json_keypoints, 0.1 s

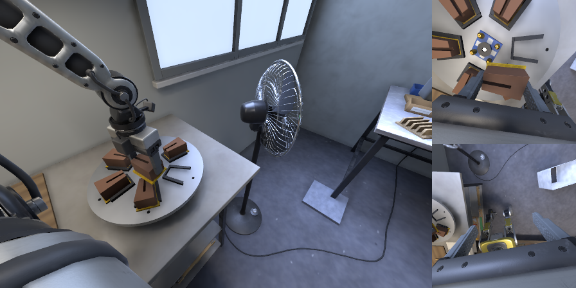R 376 -149 1286, 0 0 -100, 0 -100 0, 110. L 287 350 1023, -1 1 -100, 5 -100 -1, 74. Base. Head 28 41. Camera 115 40 1352, 67 36 -65, 47 -88 0
{"right": {"points": [375.4, -148.6, 1406.1, 375.6, -83.6, 1286.1, 375.6, -213.6, 1286.1]}, "left": {"points": [288.2, 349.6, 1143.1, 289.6, 303.8, 1022.8, 284.6, 397.2, 1023.5]}, "base": [0.0, 0.0, 0.000], "head": [0.490, 0.708]}

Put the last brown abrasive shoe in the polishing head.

{"right": {"points": [375.5, -148.9, 1405.8, 375.6, -83.9, 1285.8, 375.6, -213.9, 1285.7]}, "left": {"points": [329.7, 297.2, 1140.1, 337.3, 256.5, 1020.0, 322.7, 338.7, 1020.3]}, "base": [0.0, -0.1, 0.000], "head": [0.489, 0.707]}
